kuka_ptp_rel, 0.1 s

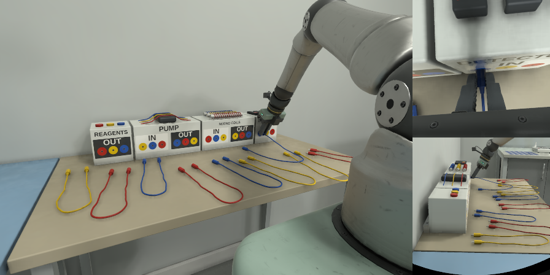R joints 32 60 1 65 27 32 -50, 719 -347 840, 49 -1 -87, -2 -100 0, 12. Torso joints 498. Camera -57 323 1072, 87 -42 -25, -44 -90 1

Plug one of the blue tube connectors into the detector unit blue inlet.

PTP_REL {A1 -0.03, A2 0.02, A3 -0.01, A4 0.00, A5 0.01, A6 -0.08, A7 0.04}
GRIP(26.0)
